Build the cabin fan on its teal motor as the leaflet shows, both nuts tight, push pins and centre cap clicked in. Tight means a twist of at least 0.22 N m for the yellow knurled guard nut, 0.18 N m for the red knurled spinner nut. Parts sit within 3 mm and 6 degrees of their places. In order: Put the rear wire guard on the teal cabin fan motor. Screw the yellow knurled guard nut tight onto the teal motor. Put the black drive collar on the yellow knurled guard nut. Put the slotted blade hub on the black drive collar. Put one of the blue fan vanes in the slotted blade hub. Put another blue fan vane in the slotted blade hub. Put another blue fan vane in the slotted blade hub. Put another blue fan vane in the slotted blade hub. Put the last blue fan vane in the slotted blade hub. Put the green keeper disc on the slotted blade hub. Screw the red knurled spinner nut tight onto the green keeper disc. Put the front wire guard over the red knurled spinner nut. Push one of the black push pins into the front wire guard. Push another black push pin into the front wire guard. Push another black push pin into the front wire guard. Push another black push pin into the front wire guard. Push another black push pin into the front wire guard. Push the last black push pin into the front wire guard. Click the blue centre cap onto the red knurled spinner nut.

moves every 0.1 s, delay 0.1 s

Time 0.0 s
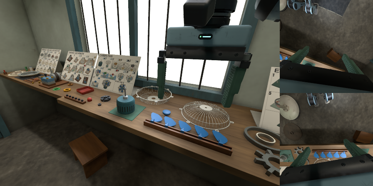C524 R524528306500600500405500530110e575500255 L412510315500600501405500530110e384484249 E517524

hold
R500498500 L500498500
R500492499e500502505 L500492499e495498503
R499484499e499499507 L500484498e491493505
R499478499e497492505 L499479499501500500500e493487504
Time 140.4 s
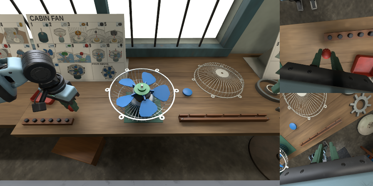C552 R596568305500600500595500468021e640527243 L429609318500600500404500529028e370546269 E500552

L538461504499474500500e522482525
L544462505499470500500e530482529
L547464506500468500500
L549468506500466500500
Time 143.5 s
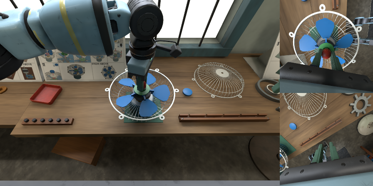C552 R596568305500600500595500468021e640527243 L499582324500600500469500405028e426531300 E500552

L500502500500547500500
L500502500500554500500
L500502500500555500500e499503500
L500502500500555500500
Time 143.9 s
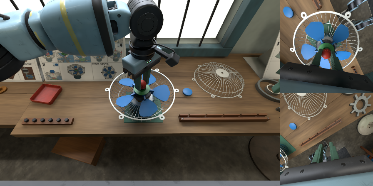C552 R596568305500600500595500468021e640527243 L499582324500600500418500443028e427532300 E500552

L500502500500556500500
L500502500500556500500e499503500
L500502500500555500500
L500502500500555500500
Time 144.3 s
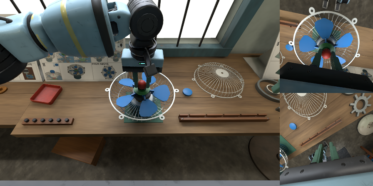C552 R596568305500600500595500468021e640527243 L499582324500600500403500524028e427533300 E500552

L500502500500556500500e499502500
L500502500500555500500
L500502500500555500500
L500502500499555500500
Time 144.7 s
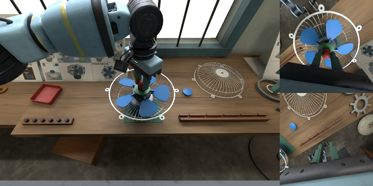C552 R596568305500600500595500468021e640527243 L499582324500600500444499583028e427534300 E500552

L500502500499556500500e500502500
L500502500500556500500
L500502500500555499500
L500502500500555499500e498502500
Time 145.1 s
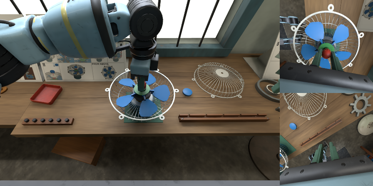C552 R596568305500600500595500468021e640527243 L499582324500600500534500594028e426536300 E500552

L500502500500555500500
L500502500500555500500
L500502500500555500500
L500502500500555500500e500500500
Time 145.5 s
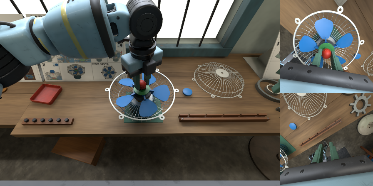C552 R596568305500600500595500468021e640527243 L499582324500600500593500538028e427537300 E500552

L500502500500555500500
L500502500500555500500
L500502500500555499500e499501500
L500502500500555499500
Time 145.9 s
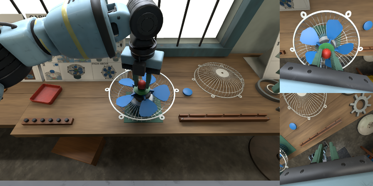C552 R596568305500600500595500468021e640527243 L499582324500600500594500466028e427537301 E500552

L500502500500551500500
L500502500500532500500
L500502500500511500500
hold
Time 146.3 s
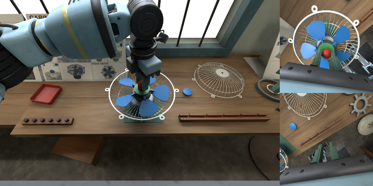C552 R596568305500600500595500468021e640527243 L499582324500600500550500413028e427537301 E500552

hold
L500500500
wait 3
L500500500500500500511
hold
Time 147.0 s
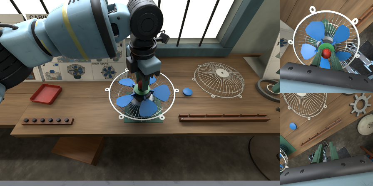C552 R596568305500600500595500468021e640527243 L499582324500600500549500413030e427537300 E500552

hold
hold
L500500500500498500500
L500500500500481500500
L500501500500460500500
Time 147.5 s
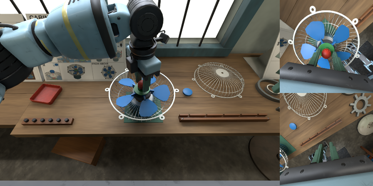C552 R596568305500600500595500468021e640527243 L499582324500600500554500416039e427537300 E500552

L500501500500448500500e500499500
L499500500500444500500
L499499500500442500500
L500500500500443500500e500497500
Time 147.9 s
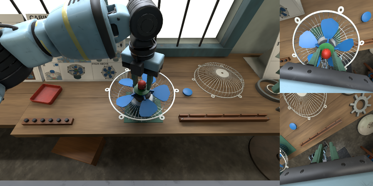C552 R596568305500600500595500468021e640527243 L499582324500600500598500479039e426537300 E500552

L500500500500443500500
L500500500500443500500
L500500500499443500500e500498500
L500500500499443500500
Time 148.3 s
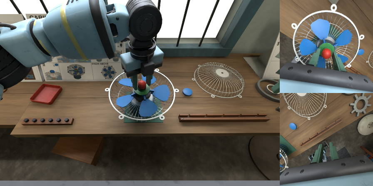C552 R596568305500600500595500468021e640527243 L499582324500600500579500561039e426536300 E500552

L500500500500443501500
L500500499500443501500e501497500
L500500499500442500500
L500500500500443500500
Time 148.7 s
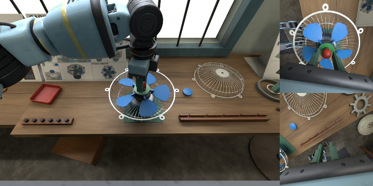C552 R596568305500600500595500468021e640527243 L499582324500600500515500599039e427535300 E500552

L500500500500444500500e501497500
L500500500500443500500
L500500500500443500500
L500500500499443500500e501496500
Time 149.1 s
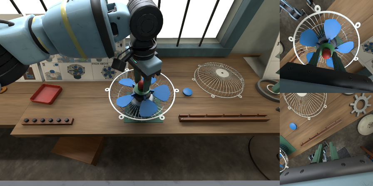C552 R596568305500600500595500468021e640527243 L499582324500600500426500567039e426535300 E500552

L500500500500443500500
L500500500500443500500
L500500500500443500500
L500500500500443500500e501496500
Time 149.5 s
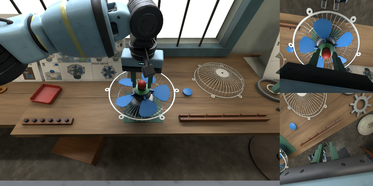C552 R596568305500600500595500468021e640527243 L499582324500600500400500497039e426534300 E500552

L501500500500443500500
L501500500500444500500
L500500500500460500500e500498500
L500500500500484500500
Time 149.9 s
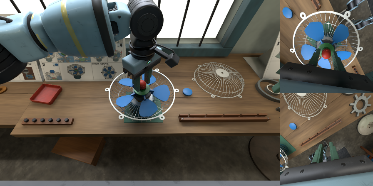C552 R596568305500600500595500468021e640527243 L499582324500600500444500417039e427533300 E500552

L500500500500497500500
hold
L500500500500500500460
hold
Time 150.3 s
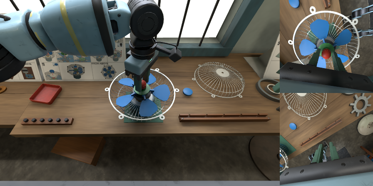C552 R596567305500600500595500468021e640527243 L499582324500600500450500414039e427532300 E500552

hold
hold
L500500500500501500500
L500500500500518500500
